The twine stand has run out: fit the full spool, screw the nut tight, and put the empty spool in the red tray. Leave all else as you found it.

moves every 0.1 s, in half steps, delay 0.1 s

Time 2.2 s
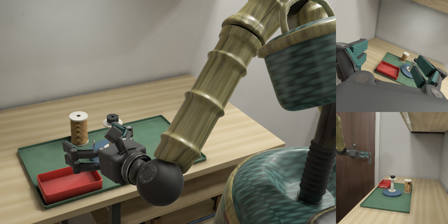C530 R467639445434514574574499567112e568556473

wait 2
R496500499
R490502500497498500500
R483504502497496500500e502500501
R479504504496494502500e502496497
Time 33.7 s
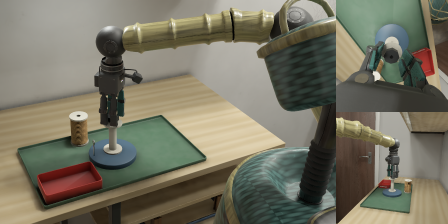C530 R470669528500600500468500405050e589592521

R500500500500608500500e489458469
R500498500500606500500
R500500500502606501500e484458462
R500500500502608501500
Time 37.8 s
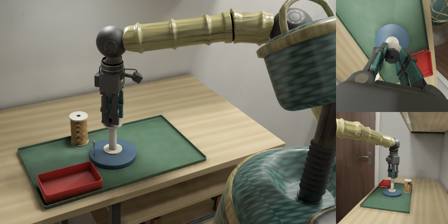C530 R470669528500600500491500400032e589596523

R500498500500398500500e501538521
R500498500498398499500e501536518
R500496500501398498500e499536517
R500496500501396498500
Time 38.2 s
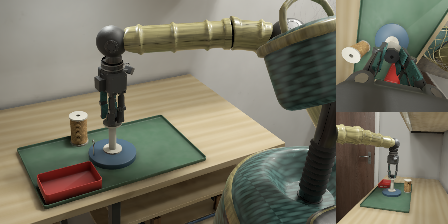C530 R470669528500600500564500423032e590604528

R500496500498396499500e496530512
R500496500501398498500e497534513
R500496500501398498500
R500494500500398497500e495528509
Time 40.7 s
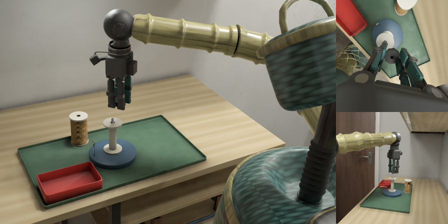C530 R476659535500600500538500593033e596618535

R550518554500570500500e549498508
R545528550500570500500e545502507
R538540542500572500500e538506507
R530552533501572498500e531510506
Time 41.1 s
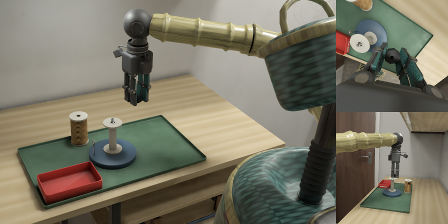C530 R488663548500600500580500560032e607617537

R520566523501570498500e522518507
R512576514500570500500e517522508
R505586506502570501500e508526509
R502588501502568501500e504528508
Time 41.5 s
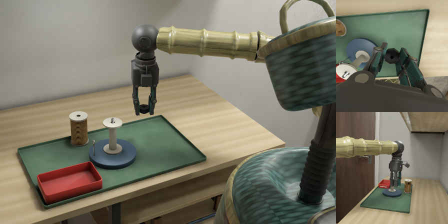C530 R492677554500600499600500509032e612621539

R501584498500554500500e499528507
R500576500500538500500e499528507
R500554500500520500500e498522506
R500532497e500512503
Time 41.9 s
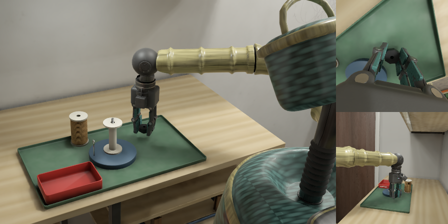C530 R493696554500600500595500468032e612627540

R500518497e499508502
R500510500502500501518e503510502
R500504500e502504501
hold
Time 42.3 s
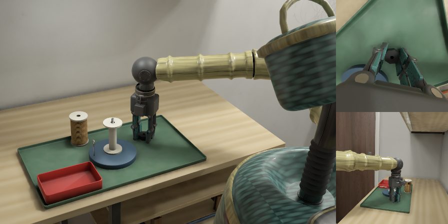C530 R493701554500600500594500465032e612630541

hold
hold
hold
hold
R500478500
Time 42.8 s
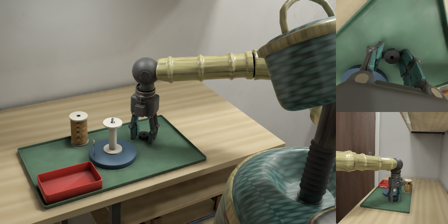C530 R493701554500600500594500465050e612630541

R500454500500502500500
R500428500502520504500e509464492
R498414499504540508506e513458490
R498410499504556511500e521448486
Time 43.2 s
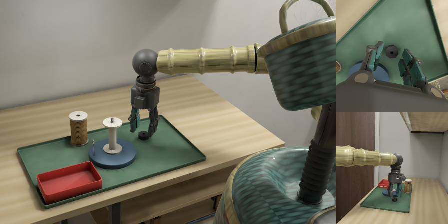C530 R493692554498600501591502459050e613625540

R497416498505566514510e521444483
R493426492505570516500e521448483
R489434484502572517505e516452482
R484442475501572518500e512452481
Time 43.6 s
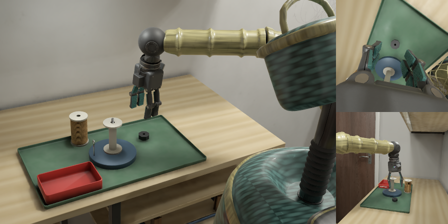C530 R492674553490599507562512422060e618613536

R478450463500570520504e505454481
R473462454496568522500e502458481
R469474448494568524505e496462482
R466486443493570525500e491464483
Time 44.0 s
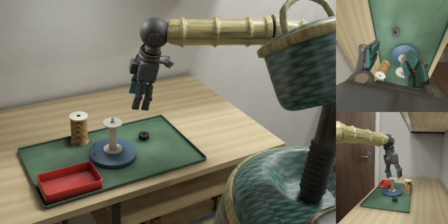C530 R488662545481597514511516402070e619603532

R463496436493568525503e485464481
R462500435492562524500e479468481
R463502436490554523500
R471502452492536517500
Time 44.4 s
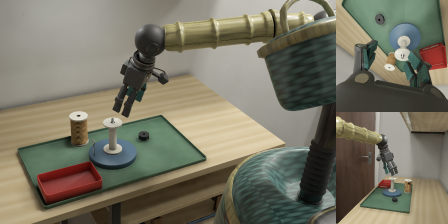C530 R480661532472594521459508409078e615595528

R482502468495520509500
R491502483498510506500
R495500491498506503500
hold
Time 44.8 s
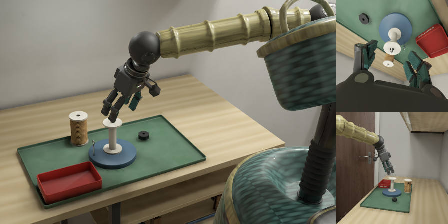C530 R475661524468592524441501419078e612591525

R498500499500500500500
hold
hold
R495518506e494514508
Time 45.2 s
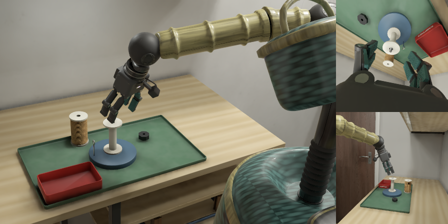C530 R475661523468592524441500420078e611590525

R487538513e486524512
R481556518e477528513
R479558517e475528513
R483546509e479524511
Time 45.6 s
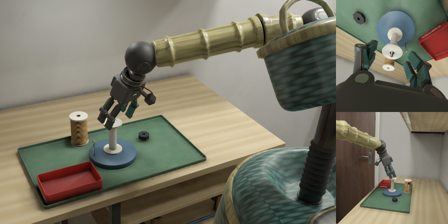C530 R472670527468592523440500420078e608595527

R489530507
R494518505
R496510502
hold
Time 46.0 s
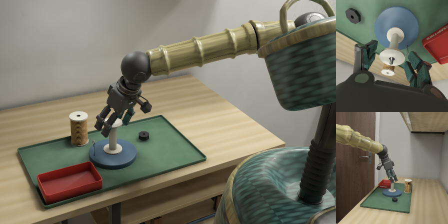C530 R469677528468592523440500420078e605598528

R500500500
R500498500500500500467
hold
hold
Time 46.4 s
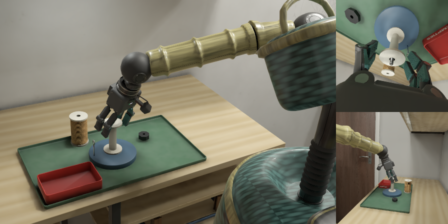C530 R469677528468592523440500420071e605599529

hold
hold
hold
R500500500500500500491
hold
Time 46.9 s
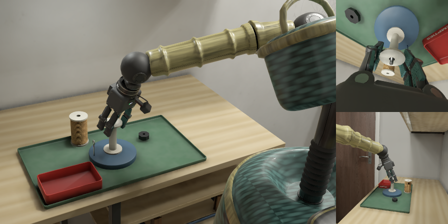C530 R469677528468592523441500420052e605599528

hold
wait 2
R500488500
R500474500
R500448497e507482491
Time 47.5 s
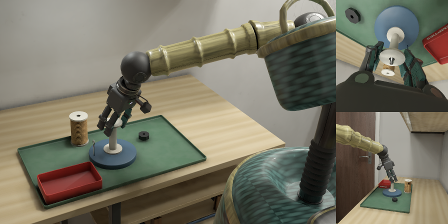C530 R469676528468592523441500420052e605598528

R500426497e510476487
R500408500e511468483
R500398500e509464482
R498404499e506468482
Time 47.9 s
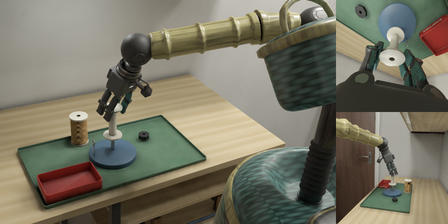C530 R469661528468592523441500420052e607593525

R496416495500498500500e502472481
R481428473500494500500e486474479
R465440447500492500500e467472477
R450470424501492498500e452478478
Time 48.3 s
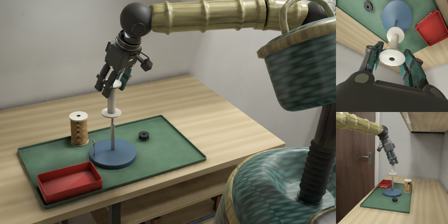C530 R468642526468592522442499418052e607586521

R442498415500490500500e440488479
R440512411500488500500e438494479
R443514410500488500500e438496479
R445526414499488502500e439502483
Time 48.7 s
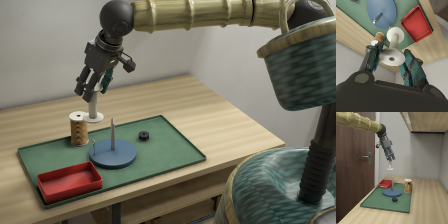C530 R456639508467592520449500414052e594583516

R447544421499486502500e441510488
R459570438499488502500e450522496
R473588456500490500500e462532506
R487592477502490501500e475536513
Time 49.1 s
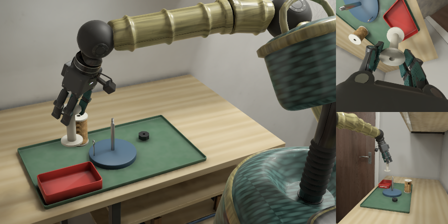C530 R445649491465592517457500410052e581585513

R496588492499492502500e485534519
R500564497e492526514
R500542500500498500500e494516508
R501522498e496510505
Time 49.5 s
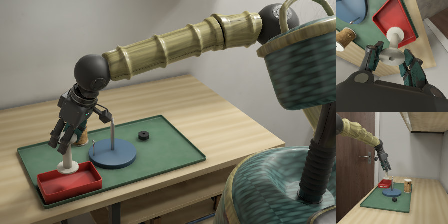C530 R443667488463592515462500408052e577591516

R503512500
hold
hold
hold
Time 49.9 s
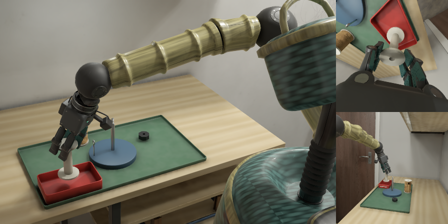C530 R443671487463592515462500407052e576593517

R519500512
R537504521
R538524522e535510520
R529546518e521522522
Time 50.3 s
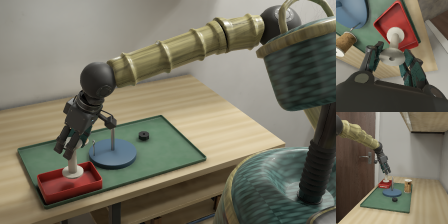C530 R447671490463592515462500407052e580592518

R514548508e506520515
R504534501
R500520500
R500512500500500500528
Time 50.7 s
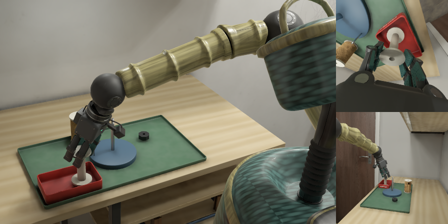C530 R451680492463592515462500407052e582596521

R500506500
hold
hold
hold
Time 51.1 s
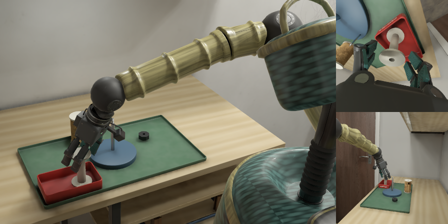C530 R451682492463592515462500407080e582597521

hold
R508478496
R518454493e524478496
R527428498500502500500e536470495
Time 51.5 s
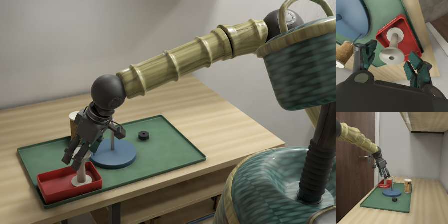C530 R452679492463592515462500407080e583595521

R527416511500506500500e542466492
R513430545500508500500e532480497
R493454581500510500500e518500506
R479480602498514499500e500516510
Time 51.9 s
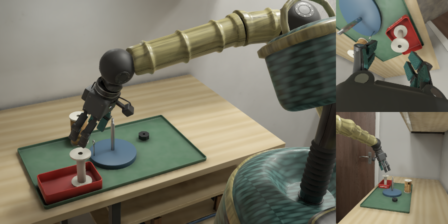C530 R456663498464592517458500409080e591589520

R474496606500516500500e490522510
R471500606502514501500e484522508
R472500605502514501500e479522507
R473506600502514501500e478526508
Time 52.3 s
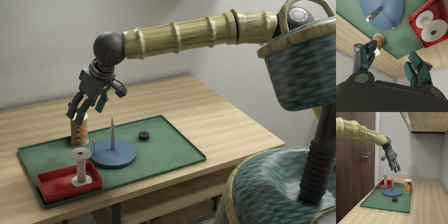C530 R450661522466592520448499414080e590594522

R476512590503510500500e475528509
R482518562503506500500
R490520535502504501500
R496516515
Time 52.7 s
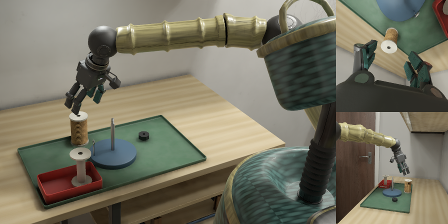C530 R446665538468592522443500418080e585600524

R498512503
R498508499
hold
hold
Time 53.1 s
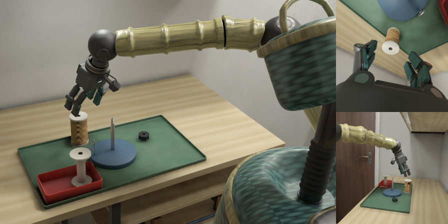C530 R446667540468592523442500418080e584601525

R500498500
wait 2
R495518506
R486538515e485524506
R481556518e480536510
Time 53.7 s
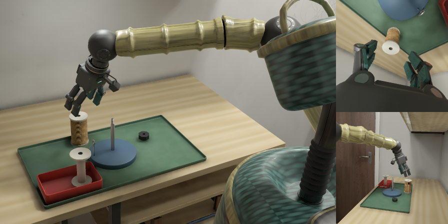C530 R445668540467592523442500418080e584601525

R480560520e478536508
R485546516e482528507
R489530507e488516503
R493518502e492508501
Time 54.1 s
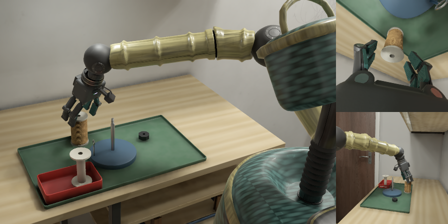C530 R441680544468592523442500418080e579609527

R496510502e494506501
Re502504501
hold
hold
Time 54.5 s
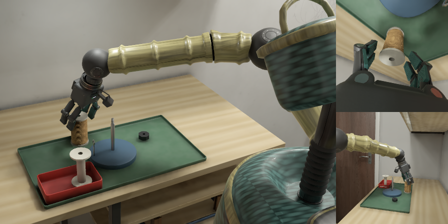C530 R440683545468592523442500418080e578610527

R500498500500500500465
R500500500
hold
hold
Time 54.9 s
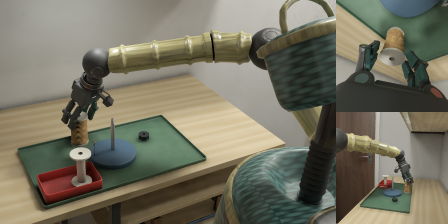C530 R440683545467592523442500418057e578610527

hold
hold
R500486500
R500466500500500500490
R498438499e503474490
